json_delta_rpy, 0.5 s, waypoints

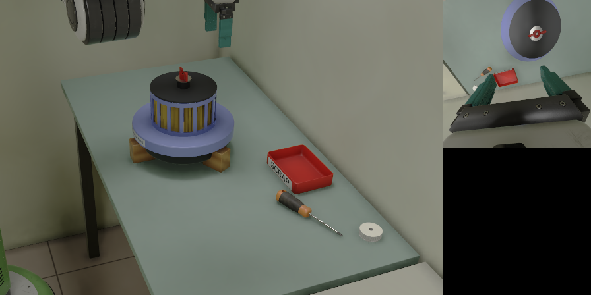R 414 463 370, 1 0 -100, -54 84 -1, 94. Base. Camera 760 -981 998, -18 82 -54, 97 24 3

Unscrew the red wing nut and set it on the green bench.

{"arm": {"position": {"x": -95.4, "y": 27.4, "z": -19.1}, "rotation": {"roll": 0.3, "pitch": 0.1, "yaw": 3.6}}, "base": {"forward": 0.3, "left": 0.0, "turn_left": 0.0}}
